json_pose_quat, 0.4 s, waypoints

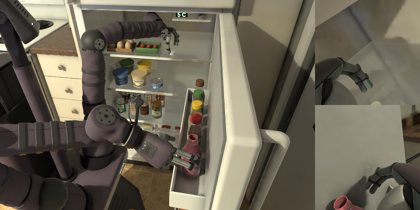R 478 -72 76, 53 58 -62, 74 -67 0, 84, tips 15 -8 139, 23 91 141, 6 91 141, -9 32 70, -22 32 62. L 332 735 50, 16 20 -97, -32 -92 -24, 63, tips 15 -3 140, 24 -81 141, 7 -81 140, -9 -32 70, -22 -32 62. Camera 508 -546 585, -17 79 -59, 98 19 -2
{"right": {"position": [0.478, -0.072, 0.076], "rotation": [0.177, -0.821, -0.367, -0.400], "gripper": 0.084, "thumb": [0.015, -0.008, 0.139], "index": [0.023, 0.091, 0.141], "middle": [0.006, 0.091, 0.141], "ring": [-0.009, 0.032, 0.070], "little": [-0.022, 0.032, 0.062]}, "left": {"position": [0.332, 0.735, 0.050], "rotation": [0.111, -0.977, 0.170, -0.063], "gripper": 0.063, "thumb": [0.015, -0.003, 0.140], "index": [0.024, -0.081, 0.141], "middle": [0.007, -0.081, 0.140], "ring": [-0.009, -0.032, 0.070], "little": [-0.022, -0.032, 0.062]}}

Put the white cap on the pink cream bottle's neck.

{"right": {"position": [0.486, -0.060, 0.051], "gripper": 0.079, "thumb": [0.015, -0.006, 0.139], "index": [0.024, 0.091, 0.141], "middle": [0.006, 0.090, 0.141], "ring": [-0.009, 0.032, 0.071], "little": [-0.022, 0.032, 0.063]}, "left": {"position": [0.332, 0.739, 0.044], "rotation": [0.096, -0.979, 0.170, -0.058], "middle": [0.007, -0.080, 0.140], "ring": [-0.009, -0.032, 0.069], "little": [-0.022, -0.031, 0.062]}}
